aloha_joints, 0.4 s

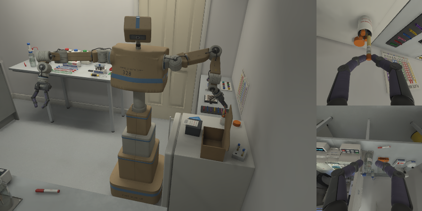R joints 94 59 -75 74 -79 -11 11, 533 -485 298, 50 0 -87, 0 100 -1, 29, tips 0 -23 146, 0 23 146. L joints 51 119 -96 121 -67 -35 127, -24 689 163, -30 53 -80, -87 -50 0, 8, tips 0 12 145, 0 -13 146. Torso joints 620. Base. Camera 1540 442 991, -86 -16 -49, -20 98 4
[0.895, 2.083, -1.675, 2.117, -1.167, -0.615, 2.210, 0.07, 0.000, 0.012, 0.145, 0.000, -0.013, 0.146, 1.644, 1.036, -1.305, 1.290, -1.383, -0.184, 0.200, 0.23, 0.000, -0.023, 0.146, 0.000, 0.023, 0.146, 0.620, 0.000, 0.000, 0.000]

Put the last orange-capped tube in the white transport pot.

[0.897, 2.066, -1.709, 2.104, -1.136, -0.635, 2.219, 0.00, 0.000, -0.002, 0.139, 0.000, 0.007, 0.136, 1.644, 1.035, -1.305, 1.289, -1.383, -0.184, 0.200, 0.23, 0.000, -0.023, 0.146, 0.000, 0.023, 0.146, 0.620, 0.000, 0.000, 0.000]
